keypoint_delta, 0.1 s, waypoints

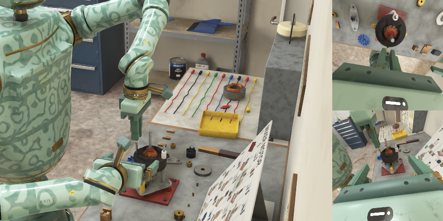R -71 631 931, 26 30 92, 96 0 -27, 110. L -70 642 1083, 0 100 -1, -31 -1 -95, 12. Base. Camera 823, 1 46 89, 100 -2 0

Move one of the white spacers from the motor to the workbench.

R500501501500498500500500500 L510490530500500513500500487 B500499500
